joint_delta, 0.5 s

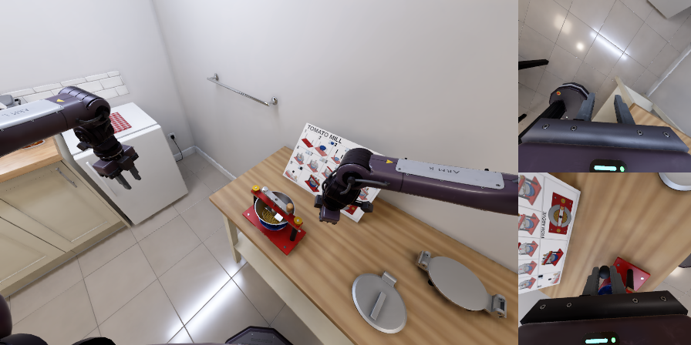R joints 95 44 -109 106 -68 -17 71, 514 -184 174, 27 -5 -96, -94 17 -28, 19. L joints 114 54 -130 65 -77 21 -4, 542 492 248, 0 -1 -100, 98 -22 0, 36. Torso joints 879. Base. Head 4 45. Camera 142 17 732, 70 5 -71, 7 -100 1

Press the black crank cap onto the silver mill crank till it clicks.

R499491501494498501503482 L493494497485503507492500 B499499500 E500500
